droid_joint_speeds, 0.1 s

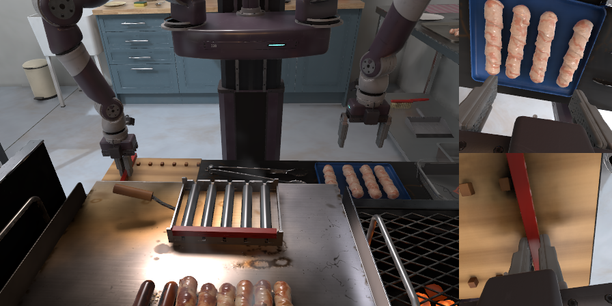R joints 50 80 13 105 0 -18 -54, 228 -388 23, -1 1 -100, 6 -100 -1, 13. L joints 36 36 51 109 0 -17 -35, 228 309 136, 0 0 -100, 1 -100 0, 94. Torso joints 852. Base. Camera 1025 13 625, -83 -8 -55, -7 100 -3

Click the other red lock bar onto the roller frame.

[0.00, -0.27, 0.04, 0.24, 0.00, -0.01, 0.00, 1.00, 0.01, 0.00, 0.00, 0.00, 0.00, 0.00, 0.00, 0.00, 0.001, 0.000, 0.000, 0.00]
